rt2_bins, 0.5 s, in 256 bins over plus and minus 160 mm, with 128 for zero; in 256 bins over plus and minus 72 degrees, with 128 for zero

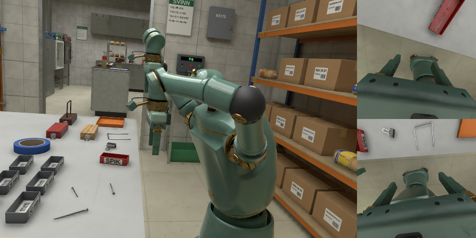R 461 -105 1064, 0 0 -100, 0 -100 0, 110. L 506 184 927, 0 -1 -100, -11 -99 1, 80. Camera 732 1002 1210, -34 -92 -21, -94 32 10

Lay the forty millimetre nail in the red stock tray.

1 128 128 128 128 128 128 0 128 128 128 128 128 128 70
